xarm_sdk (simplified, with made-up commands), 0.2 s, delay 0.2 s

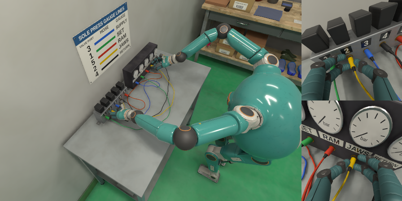R 755 -31 53, 80 21 -56, 41 -87 26, 11, tips 0 -12 147, 12 22 146, -12 10 144. L 714 455 53, 84 -6 -54, -23 -94 -26, 11, tips 0 13 146, 12 -22 146, -12 -9 144. Base. Camera 182 844 945, 35 -51 -78, -82 -57 1
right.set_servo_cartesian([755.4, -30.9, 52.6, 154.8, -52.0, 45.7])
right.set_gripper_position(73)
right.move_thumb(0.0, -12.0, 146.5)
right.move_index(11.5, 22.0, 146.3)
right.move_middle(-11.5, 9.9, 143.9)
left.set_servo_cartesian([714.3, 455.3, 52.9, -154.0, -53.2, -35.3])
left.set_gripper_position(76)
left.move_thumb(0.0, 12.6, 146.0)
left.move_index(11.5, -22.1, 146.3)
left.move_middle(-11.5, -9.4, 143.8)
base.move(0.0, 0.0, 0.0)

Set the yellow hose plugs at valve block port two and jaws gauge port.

right.set_servo_cartesian([756.6, -31.2, 51.8, 153.9, -51.9, 46.4])
right.set_gripper_position(104)
right.move_thumb(0.0, -14.3, 146.6)
right.move_index(11.5, 24.1, 146.3)
right.move_middle(-11.5, 12.1, 144.0)
left.set_servo_cartesian([715.0, 455.8, 51.8, -153.6, -52.8, -35.6])
left.set_gripper_position(96)
left.move_thumb(0.0, 13.6, 146.0)
left.move_index(11.5, -23.3, 146.3)
left.move_middle(-11.5, -10.4, 143.8)
base.move(0.1, 0.0, 0.0)
